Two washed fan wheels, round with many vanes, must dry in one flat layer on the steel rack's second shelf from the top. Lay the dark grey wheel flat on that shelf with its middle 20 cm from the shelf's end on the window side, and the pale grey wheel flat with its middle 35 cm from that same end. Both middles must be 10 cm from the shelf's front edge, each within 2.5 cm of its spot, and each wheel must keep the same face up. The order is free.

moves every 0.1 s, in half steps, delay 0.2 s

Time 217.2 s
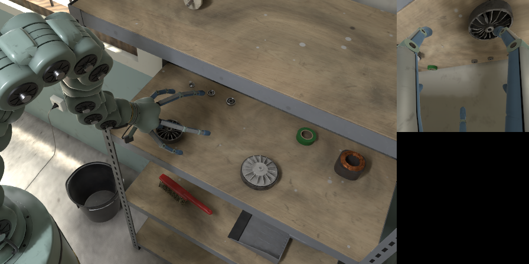C553 R500720424566561543510436576182t500399691i596469691m559582691r441582691l404469691e453621379

R597502443t500497498i503499498r498502498l497499498
R597504443500498500500t500496498i504499498m502503498r498503498l496499498
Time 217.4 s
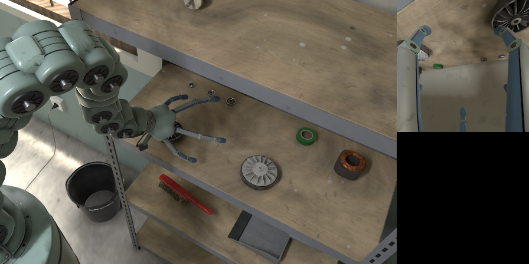C553 R511720418566561543510436576182t500397690i597468690m560583690r440583690l402468690e462621371

R597504443
R597504441r499502499
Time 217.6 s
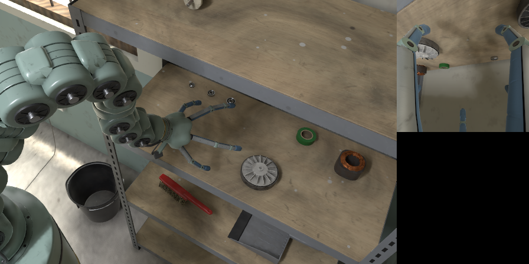C553 R519720413566561543510436576182t500396689i599468689m561584689r439584689l401468689e465621367

R589504443l499500499
R582502446500500500500
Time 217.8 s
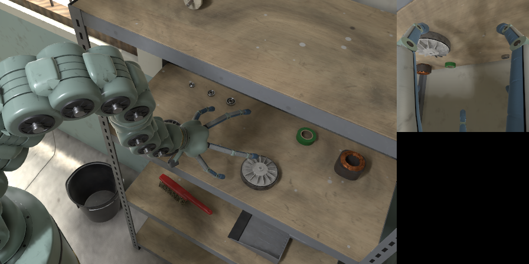C553 R532721406565561544509436576182t500393688i601467688m562586688r438586688l399467688e475622356

R570502452
R552502464
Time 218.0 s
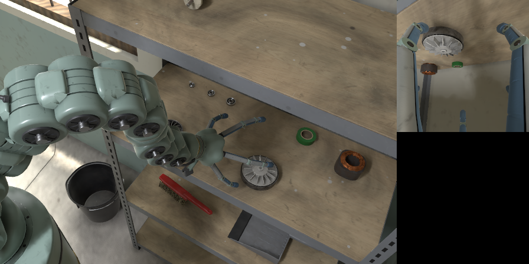C553 R540721400565561544509436576182t500393688i601467688m562586688r437586688l399467688e480623349

R534500477
R513502492498500500500
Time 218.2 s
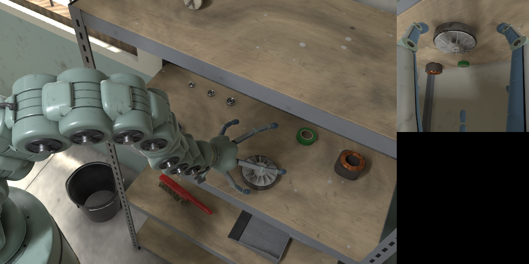C553 R547721395565561544509436576182t500393688i601467688m562586688r437586688l398467688e484624344

hold
hold
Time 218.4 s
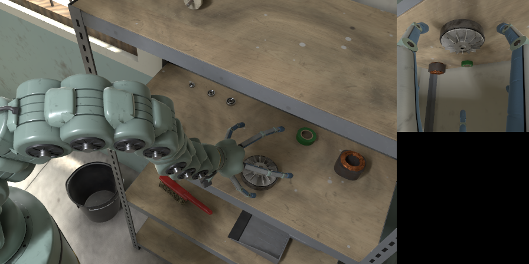C553 R548721394565562544509436576182t500393688i601467688m562586688r437586688l398467688e484625343

hold
hold
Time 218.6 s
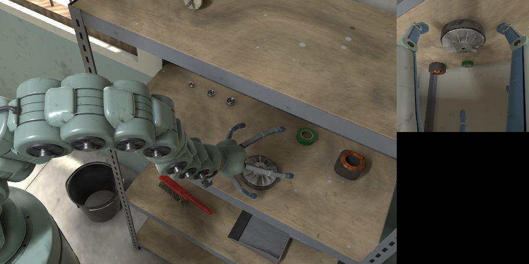C553 R549722394565562544509436577182t500393688i601467688m562586688r437586688l398467688e484625343

hold
R500500502
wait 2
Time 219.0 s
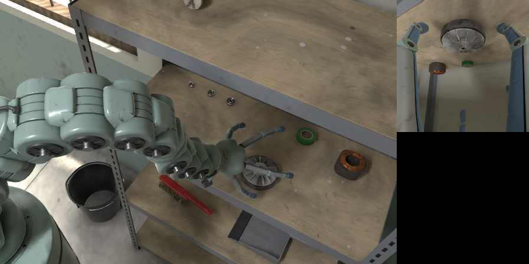C553 R548722394565562544509436577182t500393688i601467688m562586688r437586688l398467688e484624343

hold
R502498502505496493500
R507498505510494488500
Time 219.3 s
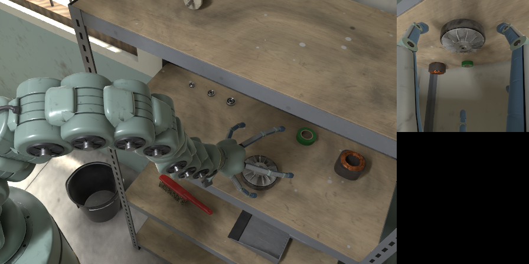C553 R549722395565562544509436577182t500393688i601467688m562586688r437586688l398467688e484625344

R511498506515492483500
R514496508518490476500
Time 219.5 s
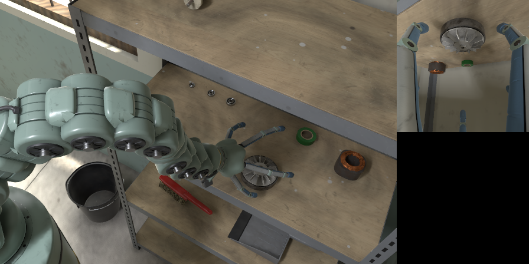C553 R549721395566560545507435576182t500393688i601467688m562586688r437586688l398467688e485626343

R514498508521488472500
R514502508523488471500
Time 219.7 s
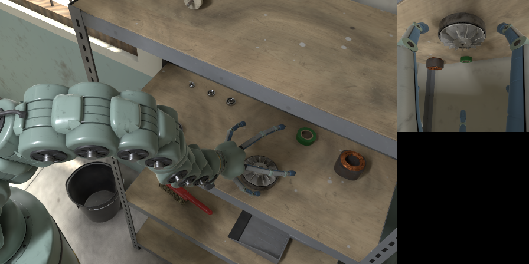C553 R551720396569551551499430572182t500393688i601467688m562586688r437586688l398467688e487633338

R516506511522490474500
R519512515520492476500t500503501i498501501m499499501r501498501l502501501
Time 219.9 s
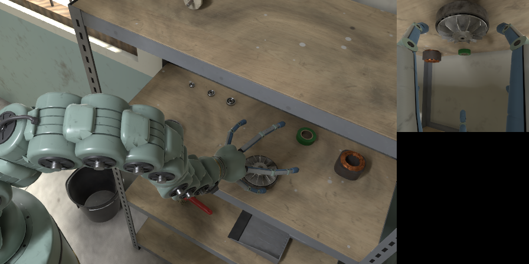C553 R552719397571543556491427568182t500393688i601467688m562586688r437586688l398467688e488636337

R521514516515494481500t500506502i494502502m496495502r504494502l506502502
R515518514510498488500t500503501i498501501m499498501r502498501l501500501
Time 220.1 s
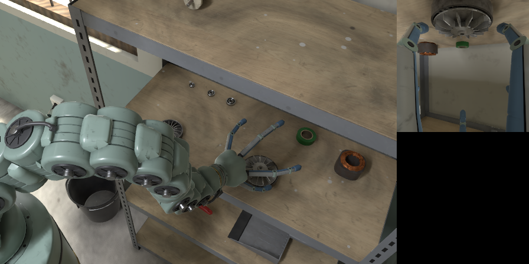C553 R554719399572529563479422560182t500393688i601467688m562586688r437586688l398467688e491649336

R505514507507500493500t500502502i498501502m498498502r502498502l502501502
R500510500i499500502r502497502
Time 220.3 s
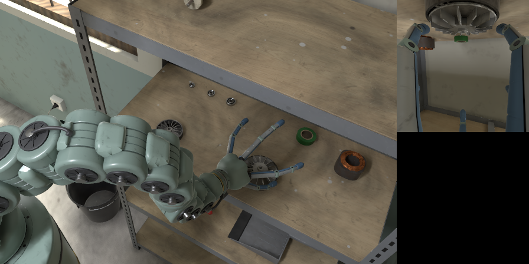C553 R557721401572522566473421555182t500398690i597468690m560583690r440583690l402468689e492655337

R499508496t500503502i496501502m498497502r502498502l505501503
R499510496t500504501i494502501m497496501r502497501l505502502
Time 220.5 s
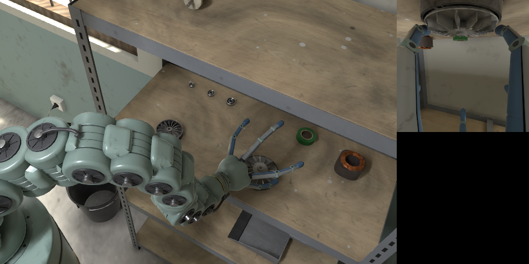C553 R557722402573519566472420554182t500398691i598468690m560583690r440583690l401468690e493657337

R500510498t500504500i494502500m497496500r503496500l505502500
R500508498m498497500l504501500
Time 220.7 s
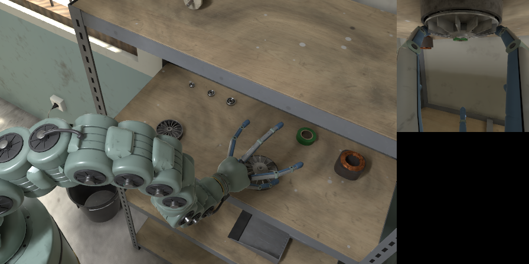C553 R557723401573518566472420554182t500400692i595469692m559581691r441581691l404469691e493658337

Rt500501500r501499500
Ri497501501m498497501r501498501l503501501
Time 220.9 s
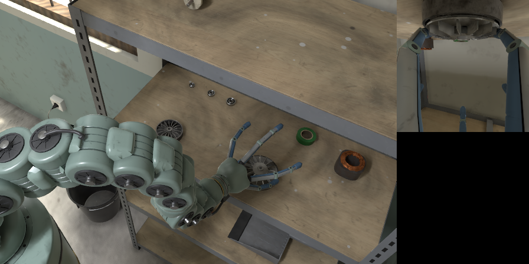C553 R557723401573518566471421554180t500403692i591470692m557578691r444577692l408470692e493659337

Rt500503501i493502502m496494502r504495502l507502502
R498502500
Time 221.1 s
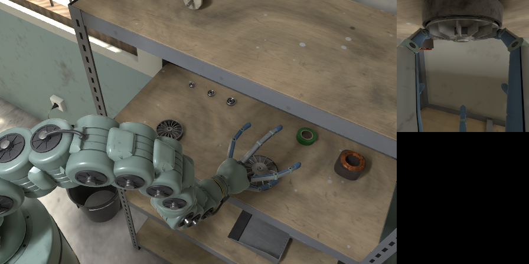C553 R557723401573518566471421554178t500404692i591471691m556577692r444577692l409471692e493659337

R498488500t500504501i492503502m497496501r503496501l505502501
R500474500
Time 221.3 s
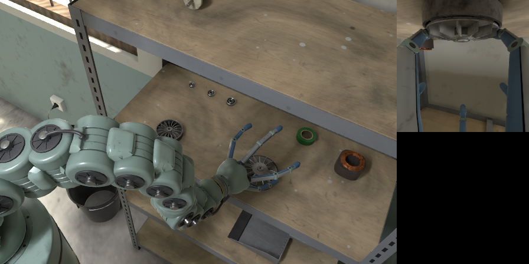C553 R557724401573518566472421554171t500405692i589471692m553573693r447573693l415472693e493659337

R502464500
R502464500i496501501
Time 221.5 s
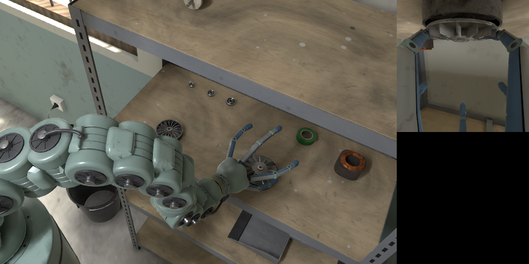C553 R556721401573519566472421554168t500404692i588472692m552571693r448571693l417473693e492656337

R500478500
hold
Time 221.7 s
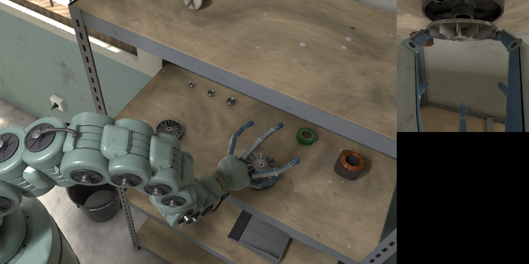C553 R557717401573518566472421554168t500404692i588472692m551571693r448571693l417473693e492653336

hold
hold
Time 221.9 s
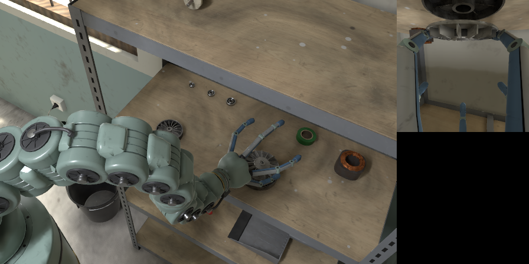C553 R557716401573518566472421554168t500404692i588471692m551571693r448571693l417473693e492652336

hold
hold
hold
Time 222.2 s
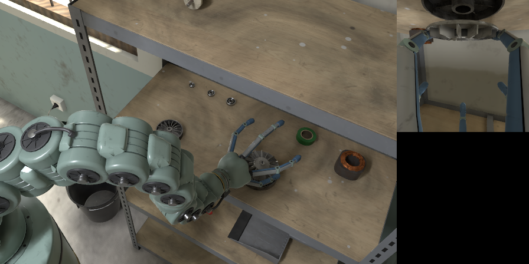C553 R557716401573518566472421554168t500404692i588471692m551571693r448571693l417473693e492652336

R500500498
hold
Ri495500501
Ri495500501
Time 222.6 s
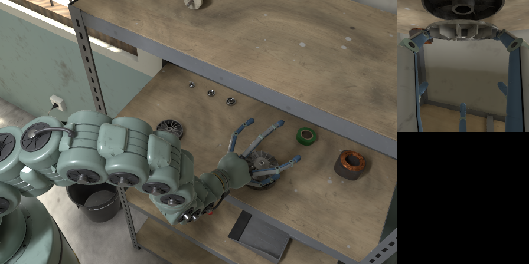C553 R557716401573518566472421554168t500404692i588471692m551571693r448571693l417473693e492652336

Ri495500501
R491502504500496500500i495500502
R476504513500490500500i495500502
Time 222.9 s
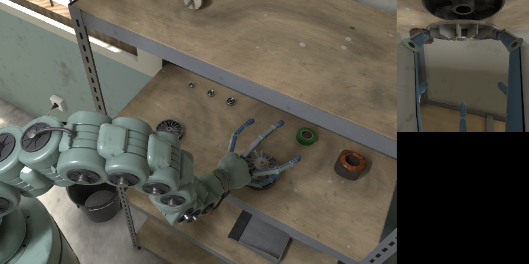C553 R557716401573518566472421554168t500405692i588471692m551571693r448571693l417473693e492652336

R457504522500484500500i495500501
R439506532498476500500i494500501
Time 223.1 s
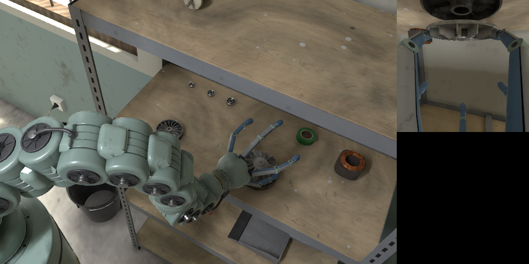C553 R555717401572518567471421553168t500405692i589471692m551571693r448571693l417473693e492652335

R428506538500470500500i495500501
R418506542500466500500i495500501
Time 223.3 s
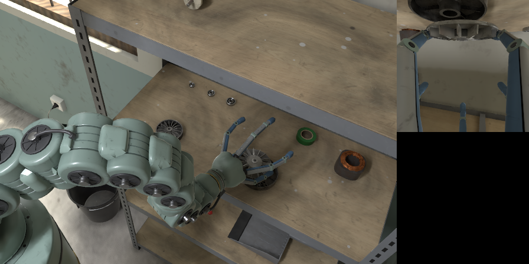C553 R547718406565519573466421551168t500405692i588471692m551571693r448571693l417473693e492652335

R415508544500464500500i495500501
R415510546500464500500i495500501
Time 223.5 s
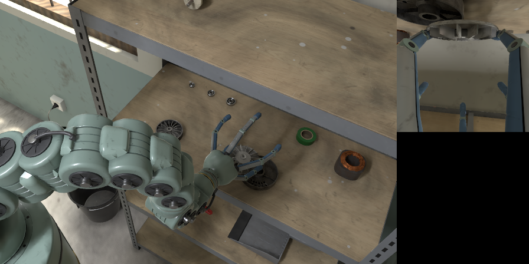C553 R538718411556519581460421546168t500405692i588471692m551571693r448571693l417473693e492653335

R423518543500468500500i495500501
R435530534500472500500i495500501e505528507
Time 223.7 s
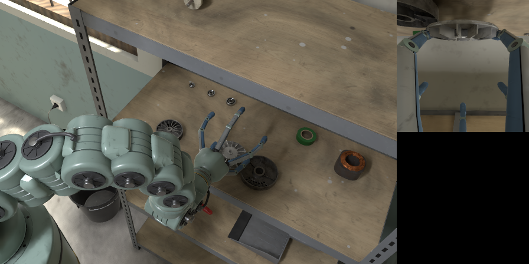C553 R528719416545519587455421541168t500405692i588471692m551571693r448571693l417473693e492653336

R455538523500480500500i495500501
R479538510500490500500i495500502
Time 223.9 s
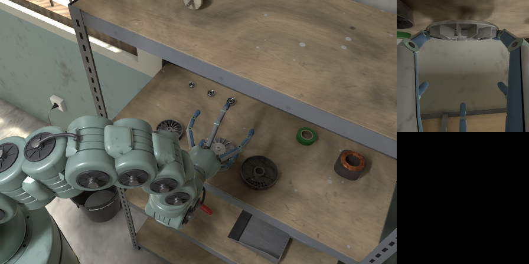C553 R520722420536519591451421536168t500405692i588471692m551571693r448571693l417473693e493656337

R491532504t500502501i498500501
R498516500t500499500i499500500
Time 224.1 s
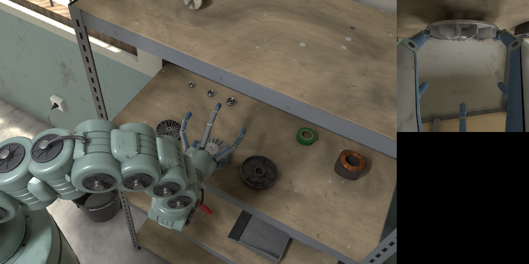C553 R517727422532519593449421534168t500405692i589471692m551571693r448571693l417473693e493661338

R502504500i501500500m501501500r499501500l499500500
Rt500497499i501500500m501502500r499502500l498499500
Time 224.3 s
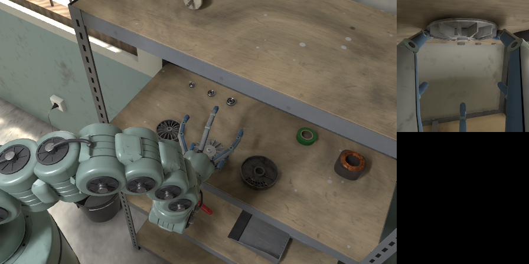C553 R517729422532519593449421534167t500405693i590471692m551571693r448571693l417473693e493662338

Rt500496499i502499500m502502500r498502500l497499500
Rt500495499i503499500m502502500r498502500l497499500
Rt500494499
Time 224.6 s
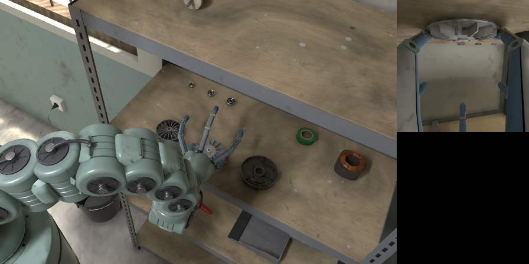C553 R517728422532519593449421534172t500405693i590471692m553574693r446574693l413472693e493663338

Rt500494499
R502504500t500491498i505498499m501501500r499501500l499500500
Rt500490498i506498499
Rt500489497
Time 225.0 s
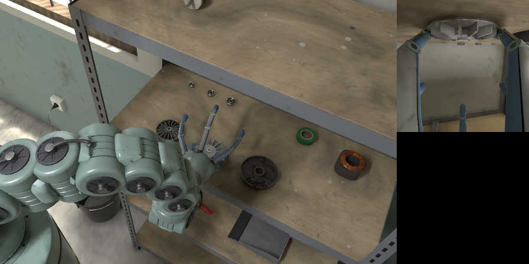C553 R517728422532519593449421534174t500404693i591471692m554575693r446575693l412472693e493662338

R502504500498500502500t500488496i508497498m502502500r499502500l497499500
R502488500493500503500t500487495i510497497m503505499r497505499l494498499
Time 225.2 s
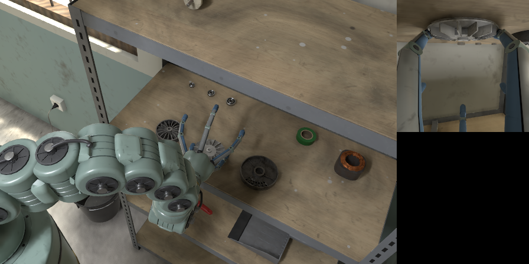C553 R517728422532519593449421534176t500404694i591470693m555575693r445576693l412471693e493662338

R501468496485500507500t500487494i511497496m504505498r496505498l494498498
R498450490478500510500t500488493i510497495m504506497r496506497l493498497
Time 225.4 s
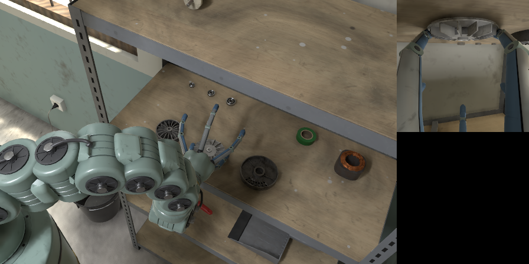C553 R517727422531521592450421535182t500400693i595469692m557578693r443578693l408470693e493659338

R495442487472500511500t500502499i499500499m502503498r498503498l496499498
R492450481468500512500t500502500i500500499m503505497r497505497l494498497
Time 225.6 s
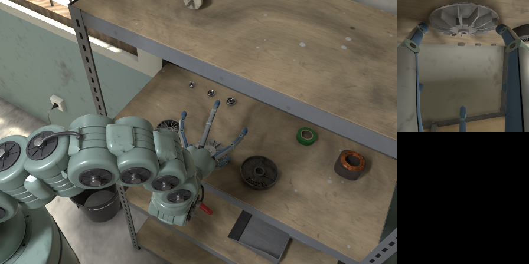C553 R517723420531530590453422542182t500390688i602467689m559581691r441581691l405469691e492648339

R489464474464498513500t500507503i495501502m500501500r500501500l499500500
R488472470462498513500t500499499i503499498m503504497r497504497l495498497e461390509
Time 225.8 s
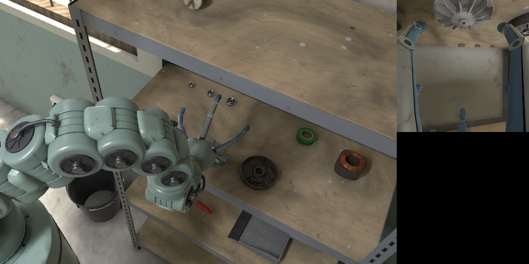C553 R516718418530541586456426550182t500393688i601467689m561583690r439583690l402468690e489635340

R491474471464500513500t500501500i500500499m501501499r499501499l499500499
R491476475466500512500t500494496i506498496m504505496r496505496l494498496
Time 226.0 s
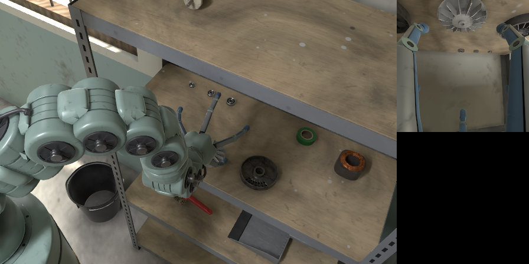C553 R514716414527554580459431560182t500395689i600468689m562585689r438585689l400468689e485623341

R494480477467500510500t500499499i501500499m501501499r499501499l499500499
R497488482473500507500t500494496i505498496m503505496r497505496l495498496
